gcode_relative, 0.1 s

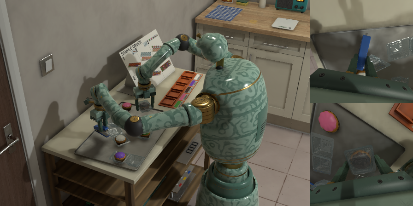R 485 75 81, 1 0 -100, -69 -72 0, 74. L 586 331 72, 1 -1 -100, -25 -97 1, 21. Base. Camera -431 1733 1275, 39 -76 -53, -89 -45 -1

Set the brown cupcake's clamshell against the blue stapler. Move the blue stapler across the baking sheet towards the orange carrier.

T1 G91 G1 X0.0 Y0.0 Z0.0 A0.0 B0.0 C0.0 S71.6
T2 G91 G1 X0.0 Y0.0 Z0.0 A0.0 B0.0 C0.0 S14.5
